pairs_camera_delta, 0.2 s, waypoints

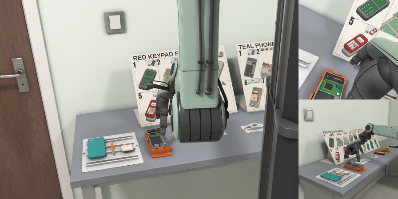R 41 83 1103, -15 93 34, -10 -36 93, 80, tips 20 -13 147, 20 120 150, 7 53 90, -13 48 80. Base. Camera 1350, -6 -93 -37

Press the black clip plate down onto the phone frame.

position x=-6 y=+1 z=+4 rotation rx=-0.2 ry=-2.9 rz=-1.1 grip=-14 thumb thumb_x=+0 thumb_y=+10 thumb_z=+1 index index_x=+0 index_y=-4 index_z=+0 middle middle_x=+0 middle_y=+0 middle_z=+0 ring ring_x=+0 ring_y=+0 ring_z=+1 | base forward=+1 left=+0 turn_left=+0.0
